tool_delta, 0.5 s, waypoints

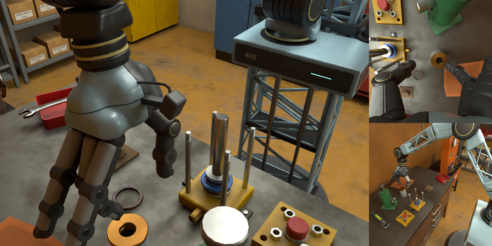R -62 338 329, 16 98 -12, -64 1 -77, 72, tips 0 -49 176, 30 124 157, 0 46 178, -30 125 157. Base. Camera 1398, 0 58 81, 100 0 0

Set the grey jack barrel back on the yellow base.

R492532536499479498501t500500500i500500500m500500500r500500500 B500500500
